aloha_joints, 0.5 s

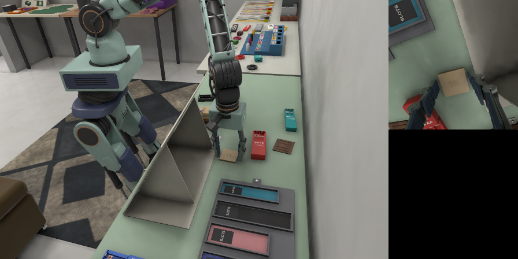R joints 3 63 -43 96 62 52 28, 470 -256 26, 3 11 -99, -97 25 0, 63. Torso joints 418. Base. Camera 472 -951 588, -13 82 -56, 99 11 -6
[0.055, 1.099, -0.751, 1.670, 1.077, 0.909, 0.492, 0.46, 0.418, 0.000, 0.000, 0.000]

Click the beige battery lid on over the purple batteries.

[0.058, 1.102, -0.748, 1.670, 1.080, 0.905, 0.490, 0.30, 0.418, 0.000, 0.000, 0.000]
